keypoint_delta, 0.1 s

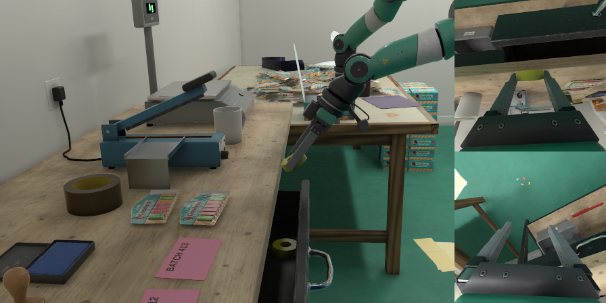R 369 385 1598, 0 100 0, -69 0 -72, 80. L 127 342 1053, -58 81 9, -16 0 -99, 55. Base. Camera 1279, -2 29 96, 100 6 0

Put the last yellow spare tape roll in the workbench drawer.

R500500500500500500500500500 L501507500506502510502502491 B500500500
